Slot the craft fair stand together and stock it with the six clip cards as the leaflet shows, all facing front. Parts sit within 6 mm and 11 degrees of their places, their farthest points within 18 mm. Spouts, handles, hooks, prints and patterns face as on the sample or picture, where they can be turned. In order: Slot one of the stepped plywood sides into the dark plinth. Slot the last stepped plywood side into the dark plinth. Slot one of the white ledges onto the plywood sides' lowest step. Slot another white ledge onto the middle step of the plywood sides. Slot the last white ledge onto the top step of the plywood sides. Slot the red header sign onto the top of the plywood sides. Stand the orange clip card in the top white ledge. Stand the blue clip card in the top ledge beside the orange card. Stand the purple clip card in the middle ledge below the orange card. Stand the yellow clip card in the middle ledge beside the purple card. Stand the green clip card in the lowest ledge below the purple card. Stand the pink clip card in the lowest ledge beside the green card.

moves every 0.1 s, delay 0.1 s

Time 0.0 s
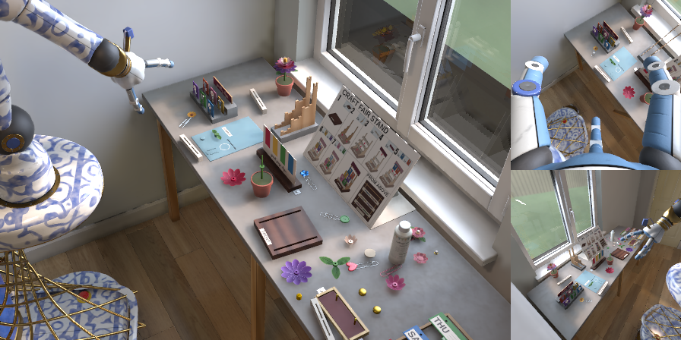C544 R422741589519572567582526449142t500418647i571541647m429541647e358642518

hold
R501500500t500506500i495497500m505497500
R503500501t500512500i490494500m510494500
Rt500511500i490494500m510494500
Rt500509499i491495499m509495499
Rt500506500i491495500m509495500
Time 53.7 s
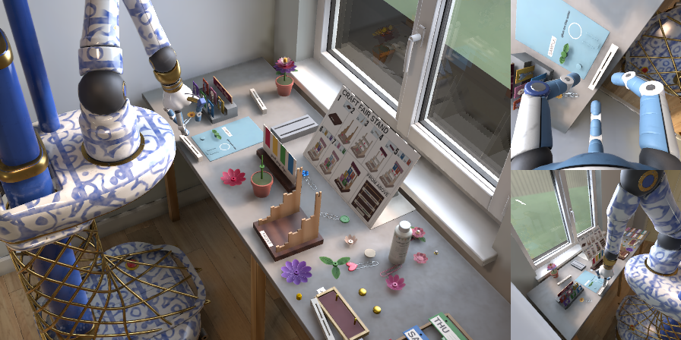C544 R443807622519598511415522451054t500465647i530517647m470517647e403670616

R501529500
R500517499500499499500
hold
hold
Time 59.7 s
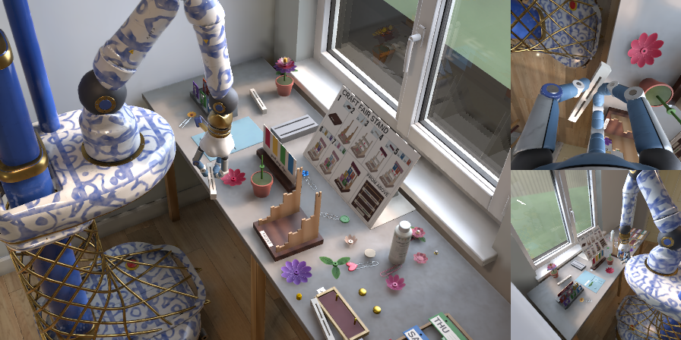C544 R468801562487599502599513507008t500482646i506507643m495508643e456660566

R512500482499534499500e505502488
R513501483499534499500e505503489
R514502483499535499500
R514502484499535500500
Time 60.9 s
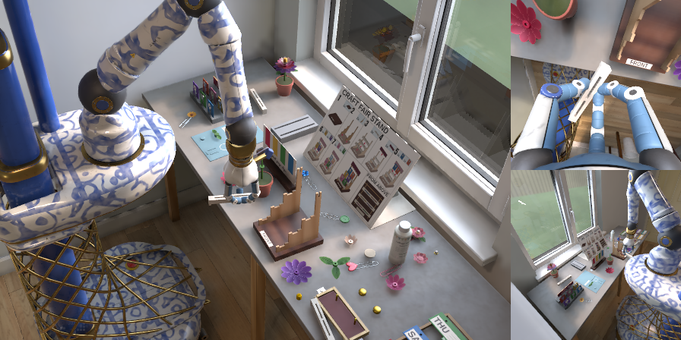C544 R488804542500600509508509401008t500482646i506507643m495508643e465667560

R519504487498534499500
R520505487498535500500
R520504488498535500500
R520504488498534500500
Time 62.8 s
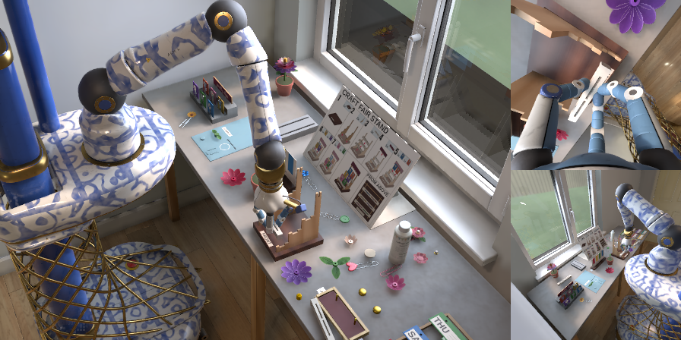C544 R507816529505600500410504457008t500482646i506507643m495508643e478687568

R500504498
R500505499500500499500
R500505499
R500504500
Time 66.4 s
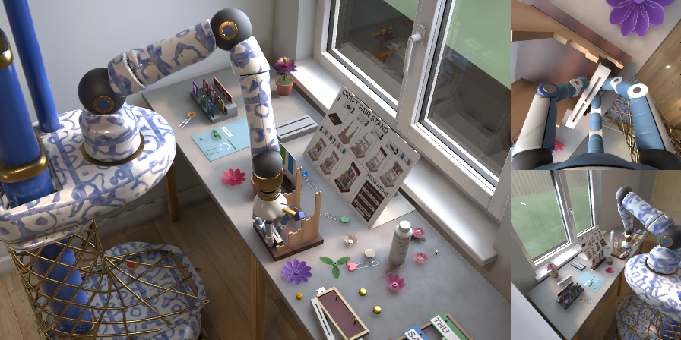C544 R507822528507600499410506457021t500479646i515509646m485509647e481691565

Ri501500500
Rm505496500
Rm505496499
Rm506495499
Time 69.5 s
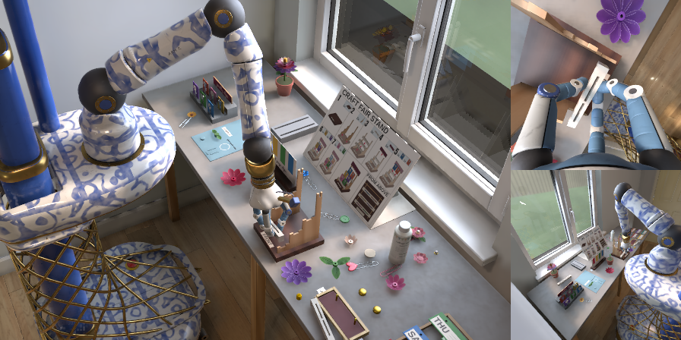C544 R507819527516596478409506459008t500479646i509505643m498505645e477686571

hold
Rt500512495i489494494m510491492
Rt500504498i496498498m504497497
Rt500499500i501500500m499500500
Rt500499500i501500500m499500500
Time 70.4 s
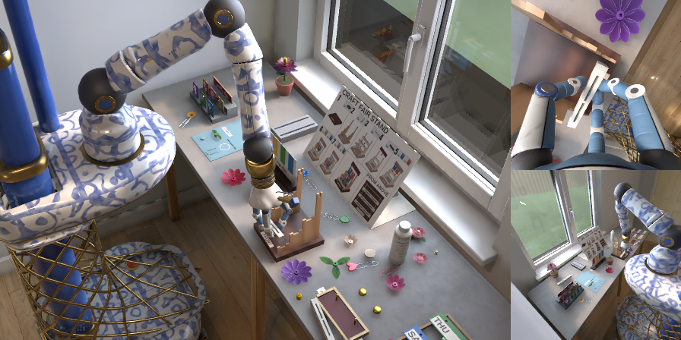C544 R507819527516596478409506460015t500476647i511506644m495507645e477686571

Rt500495500i509505502m484506501
Rt500499500
Rt500503500i504502501
Rt500504500
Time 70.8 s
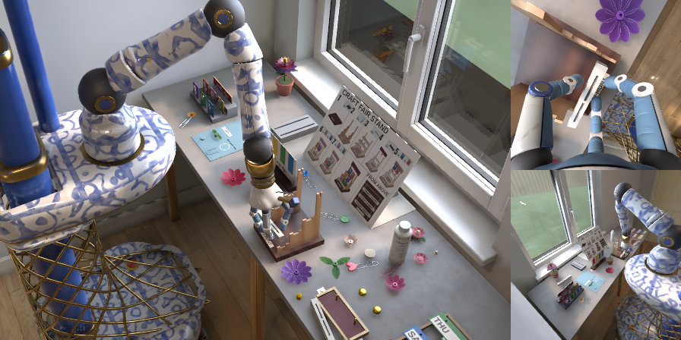C544 R507819527516596478409506460036t500470646i520512646m479513646e477686571

hold
Ri501501500
hold
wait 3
R500494500
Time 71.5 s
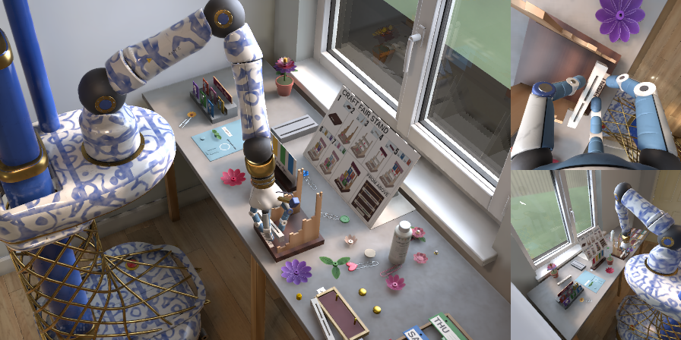C544 R507819527516596478409506460036t500474646i523513646m478513646e477686571

R500488500e494492505
R500485499e493492509
R499487500e493493509
R499492500e496496505
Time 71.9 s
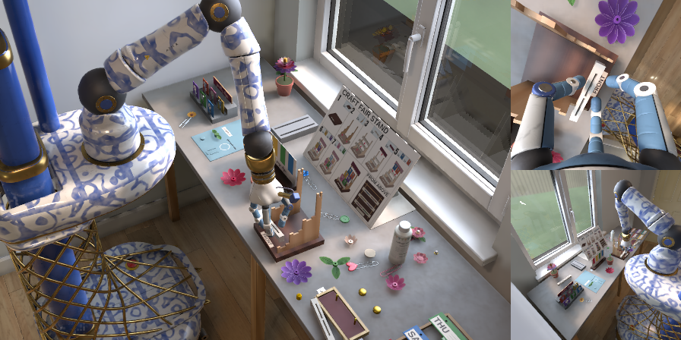C544 R507814527516596478409506460036t500474646i523513646m478513646e475683573

Re498499502
hold
R500500499
hold
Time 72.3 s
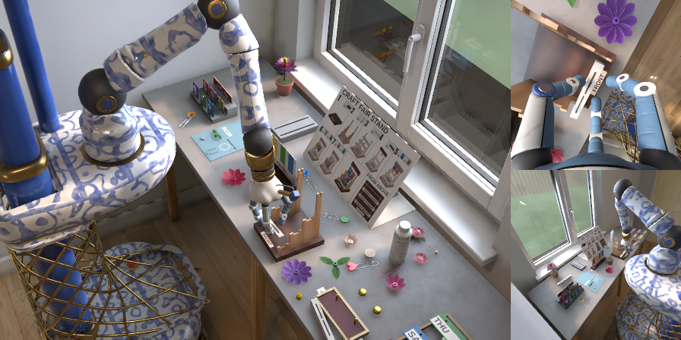C544 R507813527516596479409506459036t500474646i523513646m478513646e474682574

hold
R499499500500497500500
R497498501500491501500t500505498i495497498m505496498
R493496503500481504500t500502500i499499500m501499500e497492492
R490494504500472506500t500502499i497498499m503498499e496490493
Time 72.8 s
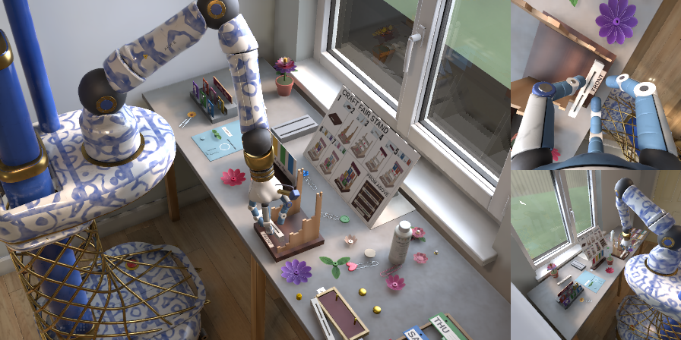C544 R507813527516596479411505454034t500475646i522512646m479513646e474681572

R489494503500471505500t500507497i490495496m509494496e496491493
R491495503501474505500t500499501i501501501m499500501e496493494
R491496504500473506500t500504500i495498499m505497499e496494495
R491496504500470506500t500497502i504502503m495503503e497494496
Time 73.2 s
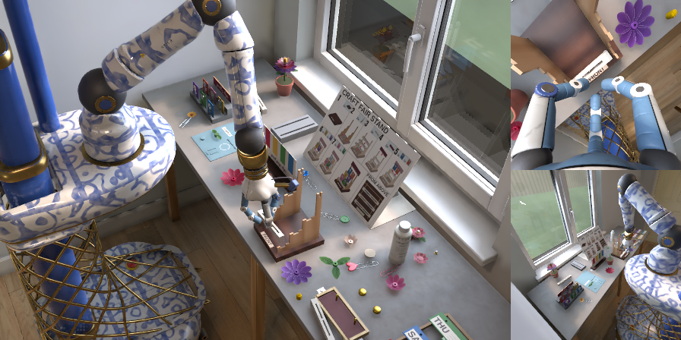C544 R503810529516598486436499423021t500480644i515509644m485509644e472677569

R493498505501470506500e499497497
R497501507501472505500i504502502e500500499
R501503508500474505500e502504502
R503505509500476505500e504506504
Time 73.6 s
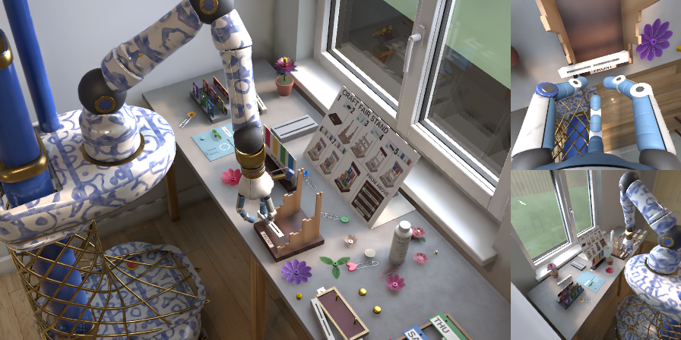C544 R500810532513599492475495403029t500477646i519511647m480511647e471676568

R504506509500477505500e504507504
R504506509500477504500e504507504
R504505508500480503500e504506504
R504504507500483503500e503506504
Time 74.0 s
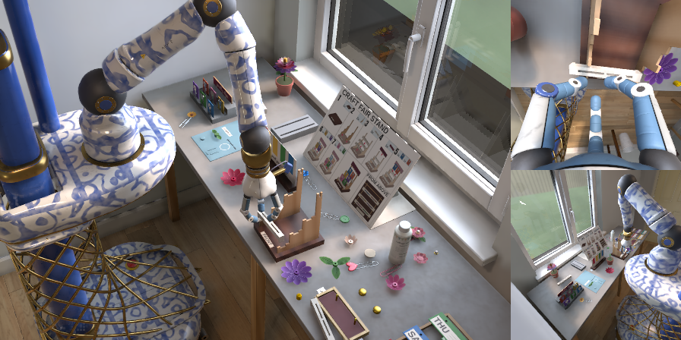C544 R501812535508600495511494401030t500477646i520511647m480511647e472678570

R505504507500482504500
R504505508500481504500
R503504506501485503500
R502502503501491502500
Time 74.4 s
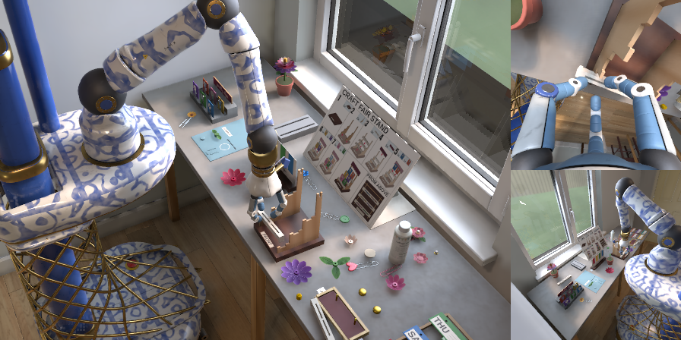C544 R503814539504600496538495408030t500477646i520511647m480511647e474681572

R501501502500496501500
hold
hold
hold
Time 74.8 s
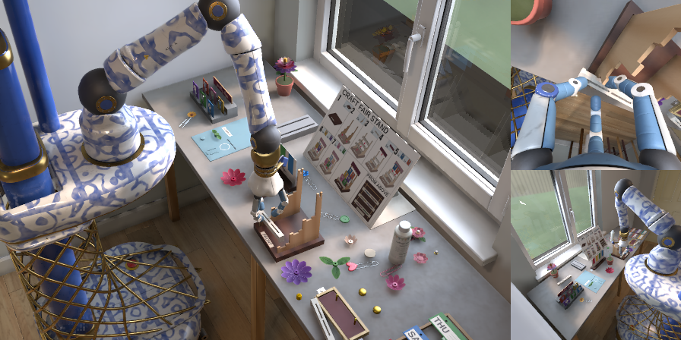C544 R503815540502600497546496411030t500477646i520511647m480511647e474682572

Rt500490501
hold
Rt500490500
Rt500490500
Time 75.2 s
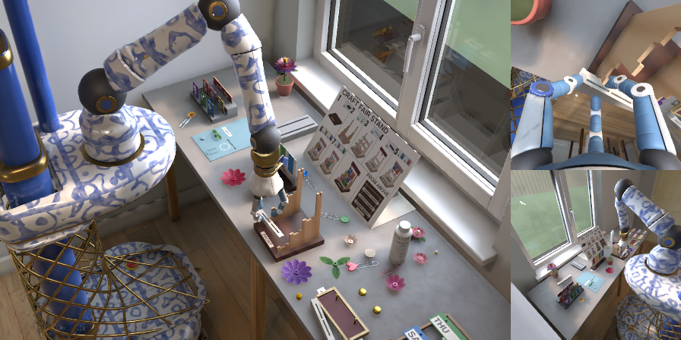C544 R503815540502600497546496411036t500468647i520511647m480511647e474682572

Rt500489500
Rt500489500
hold
hold
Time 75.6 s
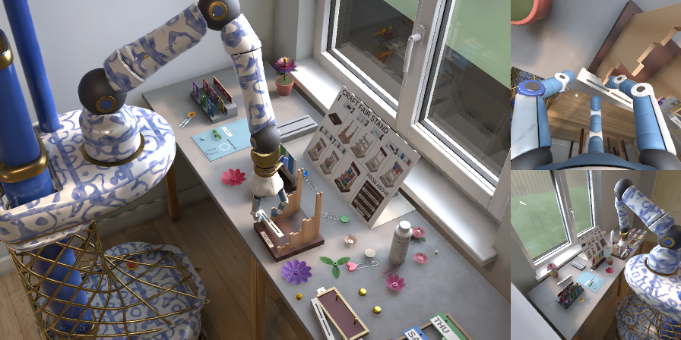C544 R503815540502600497546496411044t500455647i520511647m480511647e474682572

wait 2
R500501499
R500503499
R500507499
R500510499
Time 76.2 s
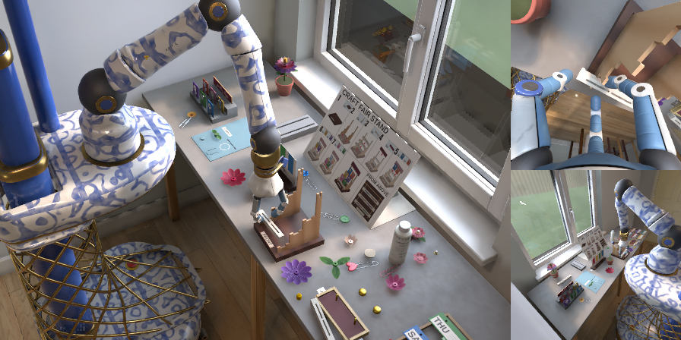C544 R503815540502600497546496411046t500453647i520511647m480511647e475683572

R500511500
R500510500
R500508500
R501506500
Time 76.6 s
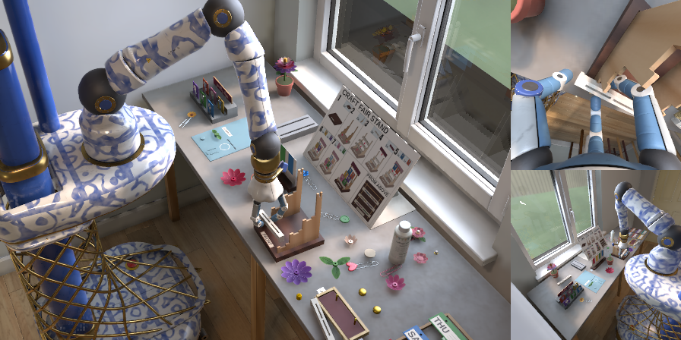C544 R503820540502600497546496411046t500453647i520511647m480511647e477686570

R501503500500500499500
hold
hold
Rt500505500i498499500m502499500
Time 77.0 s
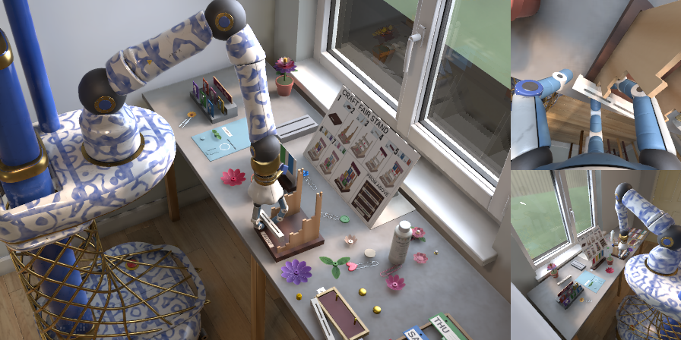C544 R504822540503600497546496411046t500453647i520511647m480511647e478687569

hold
hold
hold
hold
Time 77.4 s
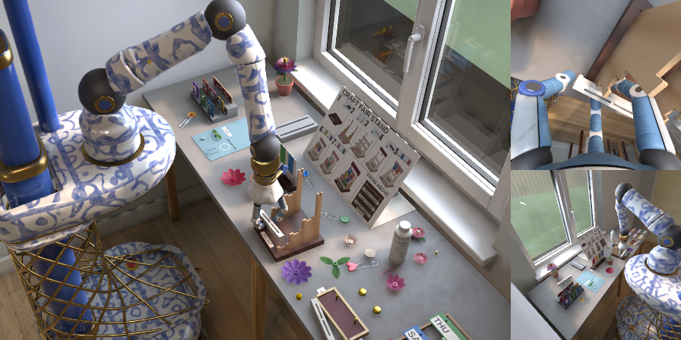C544 R504821540503600497545496411040t500458647i518510647m482510647e478687569

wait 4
Rt500510500
hold
Rt500509499
Rt500511498
Rt500512497
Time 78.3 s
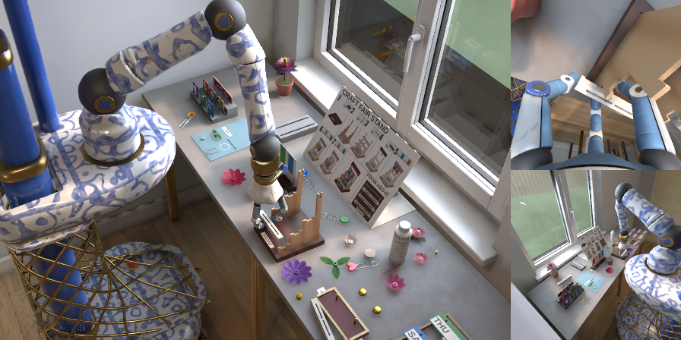C544 R504821540503600497546496411035t500465647i518511647m482511647e478687569

Rt500513497i501499500
Rt500510496i501498499m500498499
Rt500505498i502497499m501496499
Rt500499499i502495499m501495498
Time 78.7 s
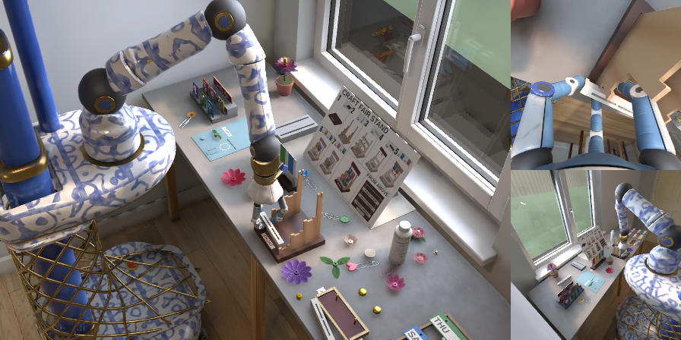C544 R504821540503600497545496411031t500474646i518512647m482512647e478687569

Rt500493501i501494499m501494498
hold
Rt500496502i498502501m500501501
Rt500499501i496505501m500504502
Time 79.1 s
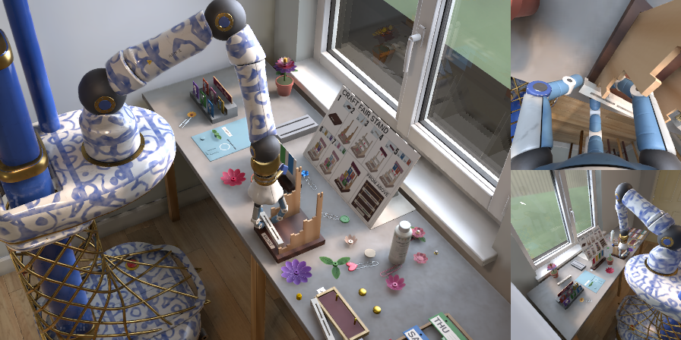C544 R504821539503600497545496411033t500468646i520508646m482508645e478687569

Ri496506501m501505502
Rt500501500i499501500m500501501
Ri501498500m500499500
Rm500498499
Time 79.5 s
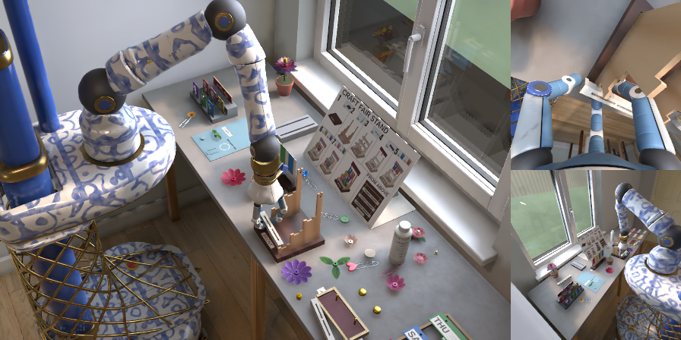C544 R504821540503600497545496411034t500468647i517513647m482512648e478687569

hold
hold
R499492500t500503500i508504500m492504500
R500485499t500499500i511506500m489506500
R502484496
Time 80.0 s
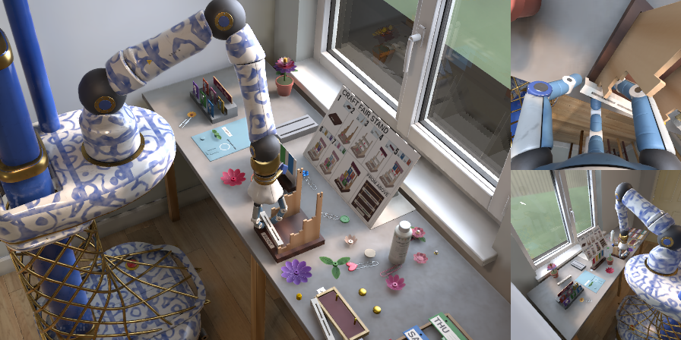C544 R503820539503600497545496411035t500469647i519512647m481511647e477686569

R503487493
R503493493
R503500493
R502504496
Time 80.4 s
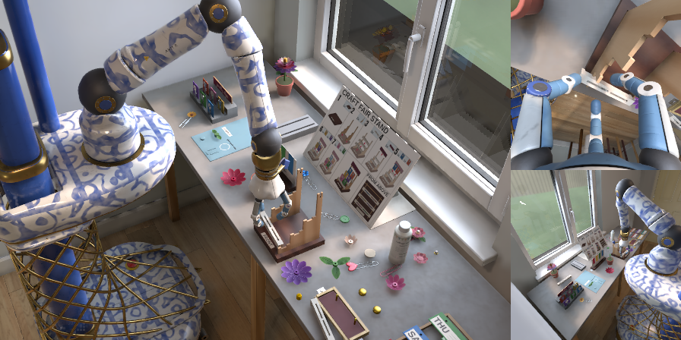C544 R505815537503600497545496411050t500467647i528517647m472516647e475682570

R500504500
R498504502
R498504502
hold
